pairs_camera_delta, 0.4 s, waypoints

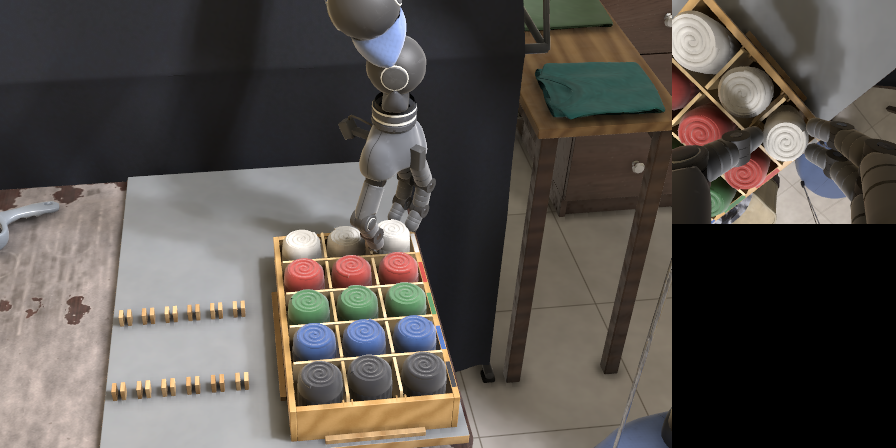R 78 4 1405, 0 79 62, 63 -48 61, 45, tips 0 -34 177, 15 33 178, -15 34 178. Camera 972, -1 -79 -61

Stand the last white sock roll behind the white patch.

position x=+1 y=+1 z=+1 rotation rx=-0.1 ry=-0.1 rz=+0.1 grip=+9 thumb thumb_x=+0 thumb_y=-6 thumb_z=+0 index index_x=+0 index_y=+5 index_z=+0 middle middle_x=+0 middle_y=+5 middle_z=+0
